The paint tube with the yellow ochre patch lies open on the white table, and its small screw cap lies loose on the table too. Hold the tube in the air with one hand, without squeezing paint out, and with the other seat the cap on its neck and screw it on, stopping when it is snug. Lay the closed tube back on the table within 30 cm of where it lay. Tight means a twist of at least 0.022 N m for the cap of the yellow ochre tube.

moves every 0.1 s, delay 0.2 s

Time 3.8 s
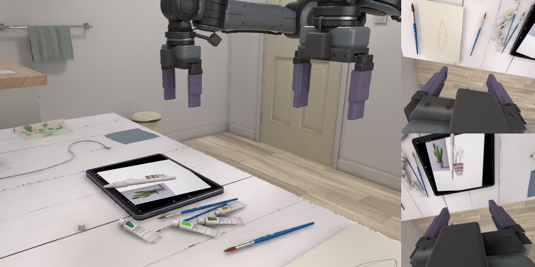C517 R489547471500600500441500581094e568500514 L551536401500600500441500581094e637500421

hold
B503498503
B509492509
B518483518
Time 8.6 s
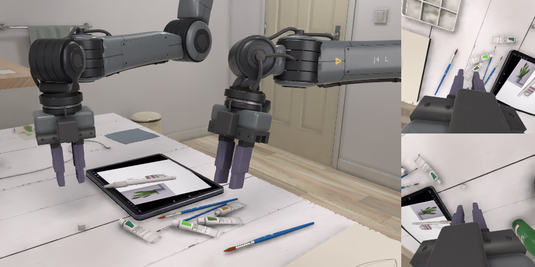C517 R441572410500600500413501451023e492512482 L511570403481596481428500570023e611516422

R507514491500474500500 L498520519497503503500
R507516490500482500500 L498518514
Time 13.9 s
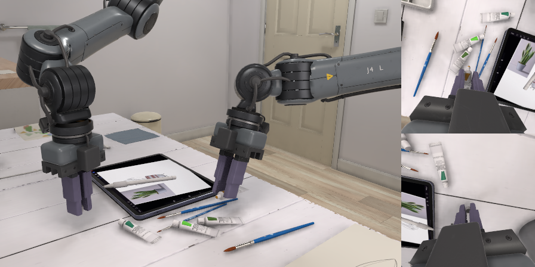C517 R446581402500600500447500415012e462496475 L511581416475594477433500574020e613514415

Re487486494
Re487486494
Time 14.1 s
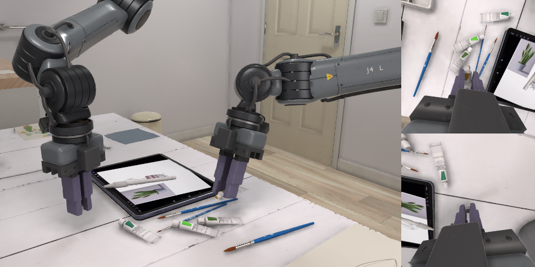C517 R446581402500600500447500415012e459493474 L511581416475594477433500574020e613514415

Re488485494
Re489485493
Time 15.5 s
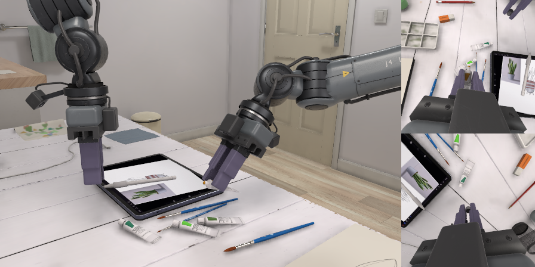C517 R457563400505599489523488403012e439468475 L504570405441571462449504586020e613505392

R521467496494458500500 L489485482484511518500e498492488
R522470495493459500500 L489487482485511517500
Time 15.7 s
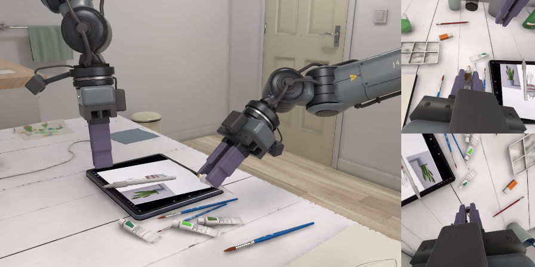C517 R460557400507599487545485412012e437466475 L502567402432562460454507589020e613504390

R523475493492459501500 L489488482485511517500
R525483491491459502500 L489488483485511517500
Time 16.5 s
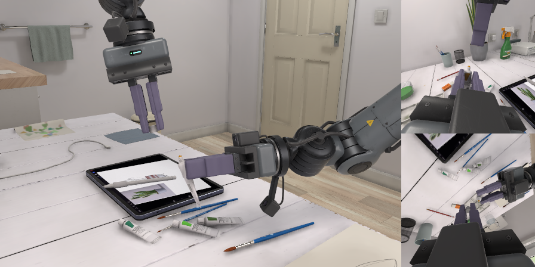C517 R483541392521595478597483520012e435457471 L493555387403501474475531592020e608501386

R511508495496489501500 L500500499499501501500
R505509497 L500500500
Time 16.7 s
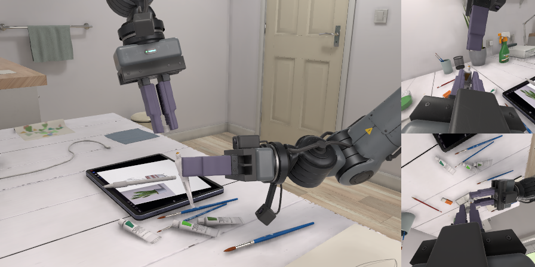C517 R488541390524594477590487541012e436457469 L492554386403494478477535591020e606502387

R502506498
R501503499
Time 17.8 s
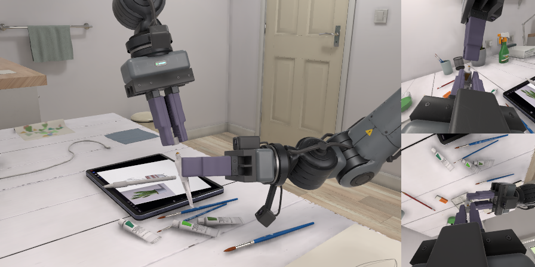C517 R490546388525594476588489547012e438459466 L492554386403494478477535591020e606502387

R502506498
R502505499
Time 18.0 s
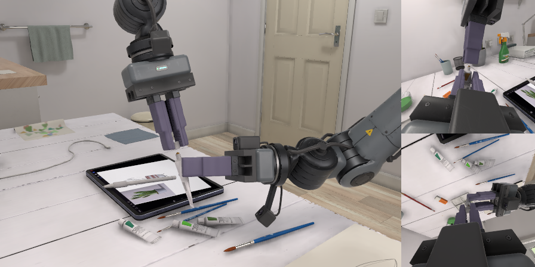C517 R490547387525594476588489547012e439460466 L492554386403494478477535591020e606502387

R501504499
R500504499
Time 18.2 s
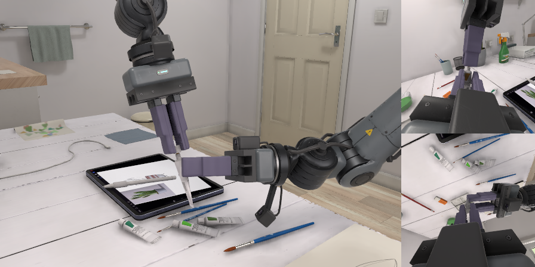C517 R491548387525594476588489547012e439460465 L492554386403494478477535591020e606502387

R500503499
hold
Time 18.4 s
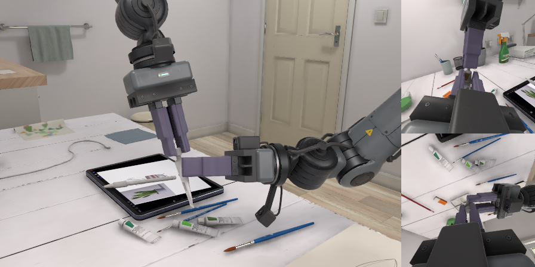C517 R491549387525594476588489547012e440461465 L492554386403494478477535591020e606502388

R500500500
hold
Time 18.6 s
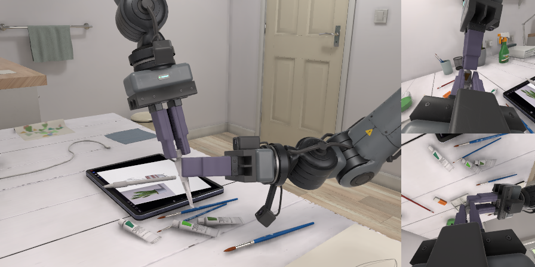C517 R491550387525594476588489547012e440461465 L492554386403494478477535591020e606502388

hold
R500500500506521495500
R500500500511543489500
R500501500513550488500
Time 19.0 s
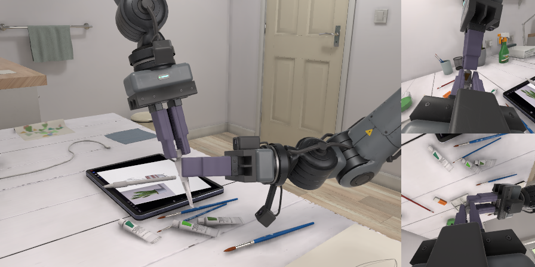C517 R491550387525594476588489547012e440461465 L492554386403494478477535591020e606502388

R500501500514551487500
R500500499513551487500
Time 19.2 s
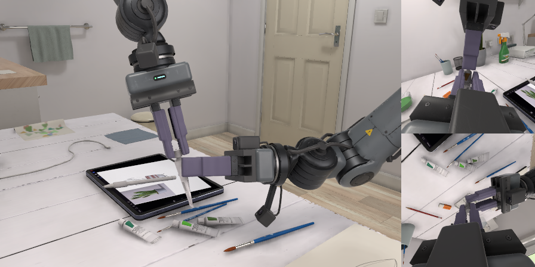C517 R491550387525594476596478516012e441464466 L492554386403494478477535591020e606502387

R500500500513551488500
R500500500514551488500
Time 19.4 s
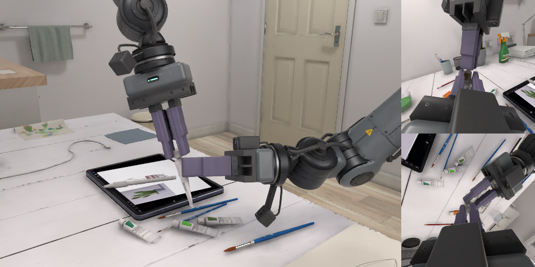C517 R491550387525594476592469476012e442467467 L492554386403494478477535591020e606502388

R500501499514551487500
R500500499513551487500
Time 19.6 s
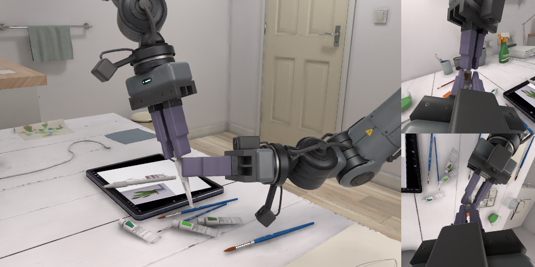C517 R491550387525594476572466440012e443471469 L492554386403494478477535591020e606502387

R500500500513550488500
R500500500513550487500
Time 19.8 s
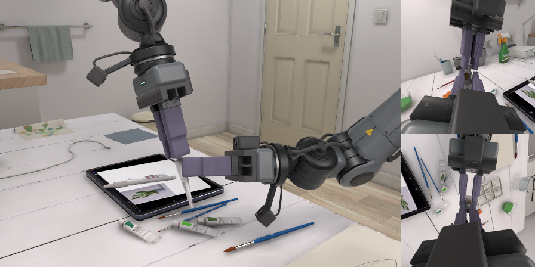C517 R491550387525594476539468414012e444474469 L492554386403494478477535591020e606502388

R500501500513551487500
R500501500514551488500
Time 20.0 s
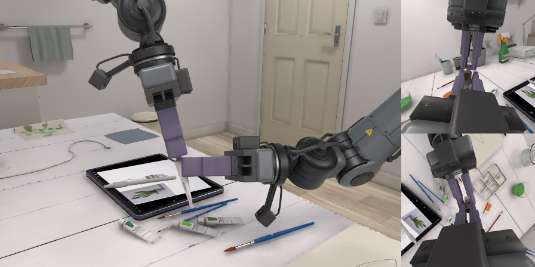C517 R491550387525594476501475403012e446476470 L492554386403494478477534591020e606502387

R500500500514551487500
R500500499513550487500e502502500
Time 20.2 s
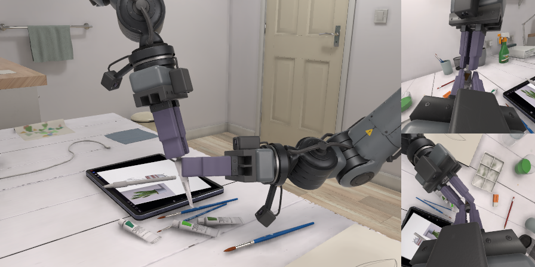C517 R491550387525594476461487409012e447479471 L492554386403494478477535591020e606502387

R500501500513550487500
R500500500514551488500e499498499
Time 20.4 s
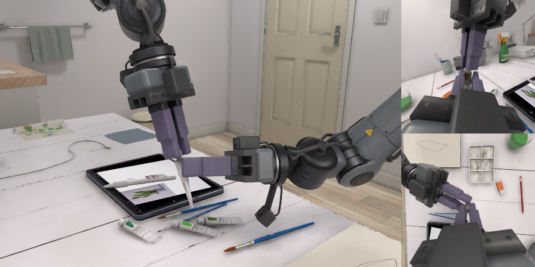C517 R491550387525594476429501430012e449482472 L492554386403494478477535591020e606502388

R501500500514551487500
R500500499513550487500e499498500
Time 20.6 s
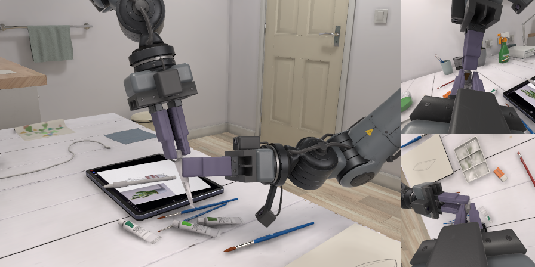C517 R491550387525594476409515462012e449482472 L492554386403494478477535591020e606502388

R500501500513551487500
R499500500514551488500e504506501
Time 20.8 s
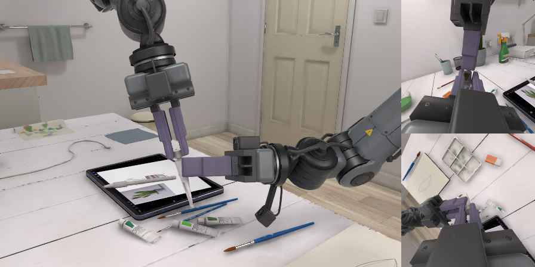C517 R491550387525594476405528512012e449482472 L492554386403494478477535591020e606502388

R500500500513547488506
R501500500508529492500
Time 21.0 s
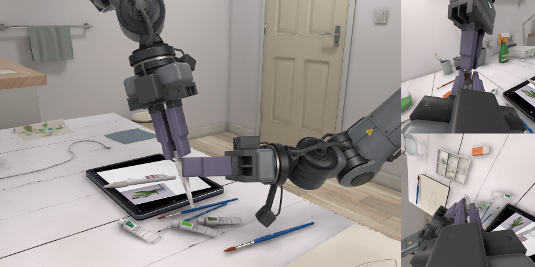C517 R491550387525594476415533541012e449482472 L492554386403494478477535591020e606502388

R500500500502510498500
R500500500500502500500
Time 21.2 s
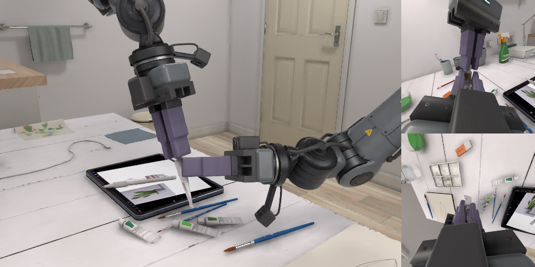C517 R491550387525594476439534572012e451484472 L492554386403494478477534591020e606502388

hold
hold
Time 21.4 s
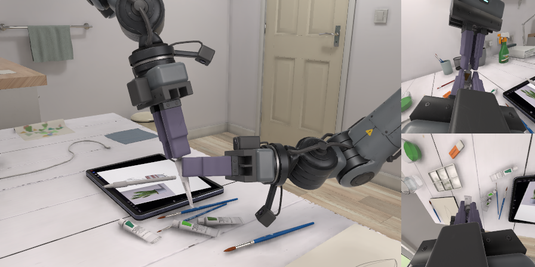C517 R491550387525594476446534577012e451485472 L492554386403494478477535591020e606502388

R500500500499496501500
R500500500494478506500
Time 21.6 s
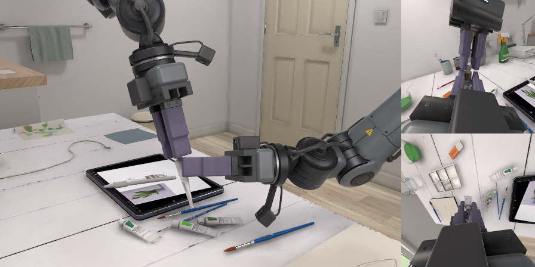C517 R491550387525594476447534578018e451485472 L492554386403494478477535591020e606502388

R500500500489459510500
R499500500487451512500
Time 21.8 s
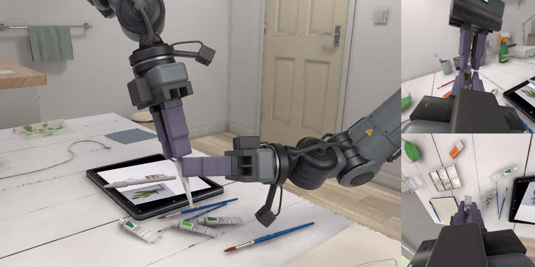C517 R491550387525594476441534573018e450484472 L492554386403494478477535591020e606502388

R499500500487450513500
R500500500487449513500
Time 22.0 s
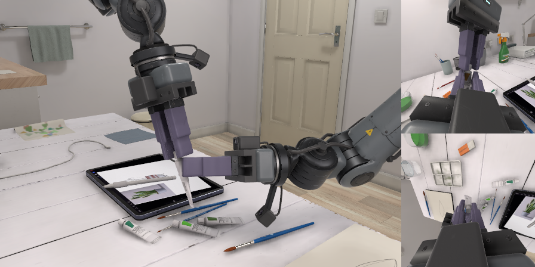C517 R491550387525594476422534553018e450483472 L492554386403494478477535591020e606502388

R501500500487449512500e492486496
R500500500487450512500
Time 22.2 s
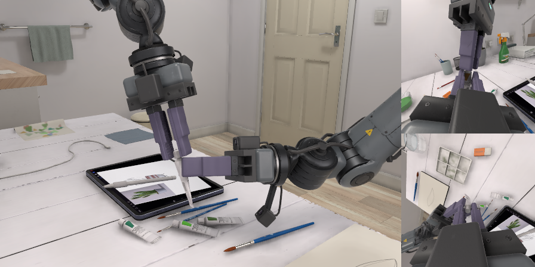C517 R491550387525594476406529516018e448481471 L492554386403494478477535591020e606502388

R499499500486450513500
R500499500486449513500
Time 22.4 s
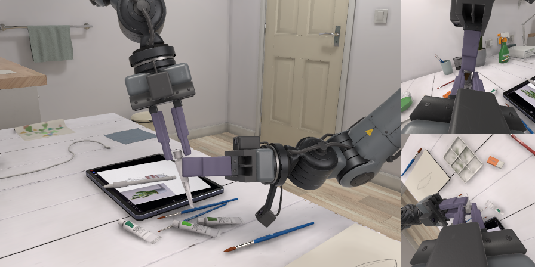C517 R492550387525594477405519476018e446478470 L492554386403494478477535591020e606502388

R500500500487449513500
R500500500487450513500e494485495
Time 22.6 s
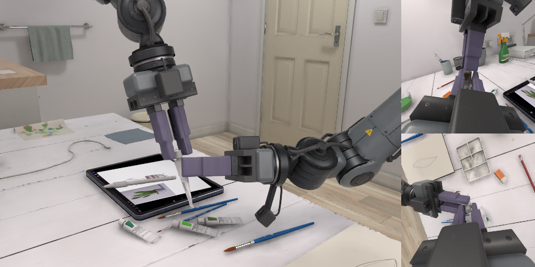C517 R491550387525594476420506440018e445475470 L492554386403494478477535591020e606502388

R500500500486450512500
R500500500487450512500
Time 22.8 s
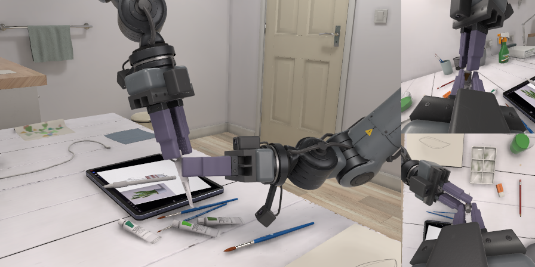C517 R491550387525594476449492414018e444472469 L492554386403494478477535591020e606502388

R500500500487449513500
R500499499486449513500
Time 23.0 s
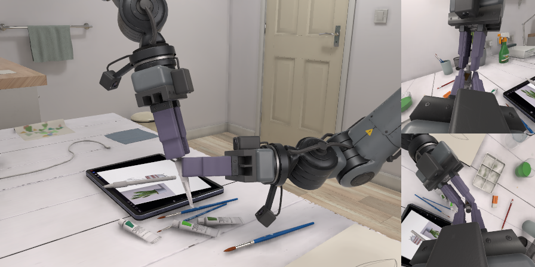C517 R491550387525594476486479403018e442469468 L492554386403494478477535591020e606502388

R500500500486449513500
R499500501487450513500e496483494
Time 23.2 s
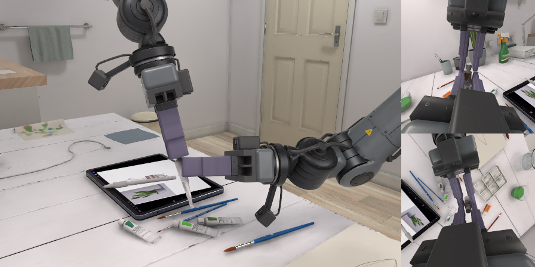C517 R491550387525594476526470408018e442466466 L492554386403494478477535591020e606502388

R500500500487450512500
R500499500487449512500
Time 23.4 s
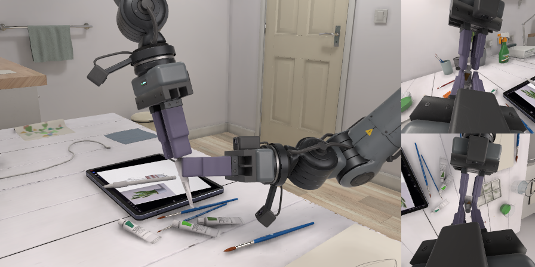C517 R491550387524594476569466436018e440461465 L492554386403494478477535591020e606502388

R500500501487449513500
R500500500486449513500
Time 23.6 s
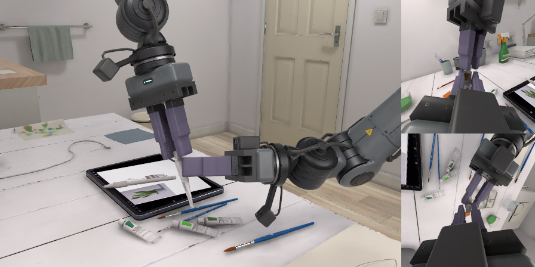C517 R491550387525594476586468461018e440459464 L492554386403494478477535591020e606502388

R500500499486450512500
R500500500487450512500e500482491
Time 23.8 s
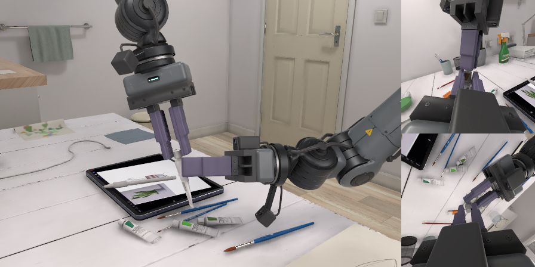C517 R491550387524594477597475500018e440456462 L492554386403494478477535591020e606502388

R500500500487449513500
R500499500486449513500
